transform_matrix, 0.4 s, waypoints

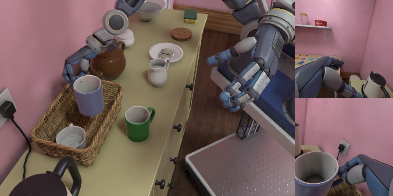R 811 -235 191, 31 40 -87, 92 -34 17, 0, tips 11 39 101, 18 40 104, 4 49 103, -10 42 101. L 648 164 451, 74 -31 -59, -41 -91 -5, 81, tips 13 10 103, 18 -89 104, 3 -89 105, -11 -90 102. Camera 922 430 762, -33 -63 -70, -88 47 0
right matrix: 0.226 0.925 0.307 0.811 0.853 -0.340 0.396 -0.235 0.470 0.173 -0.866 0.191; gripper: 0.000; thumb: 0.011 0.039 0.101; index: 0.018 0.040 0.104; middle: 0.004 0.049 0.103; ring: -0.010 0.042 0.101
left matrix: 0.525 -0.414 0.743 0.648 -0.281 -0.909 -0.308 0.164 0.803 -0.047 -0.594 0.451; gripper: 0.081; thumb: 0.013 0.010 0.103; index: 0.018 -0.089 0.104; middle: 0.003 -0.089 0.105; ring: -0.011 -0.090 0.102

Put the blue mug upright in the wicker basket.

right matrix: 0.182 0.939 0.293 0.816 0.857 -0.298 0.421 -0.245 0.482 0.175 -0.858 0.190; thumb: 0.024 0.065 0.084; index: 0.015 0.014 0.088; middle: 0.004 0.044 0.100; ring: -0.009 0.038 0.099
left matrix: 0.525 -0.413 0.744 0.648 -0.280 -0.909 -0.307 0.165 0.804 -0.047 -0.593 0.451
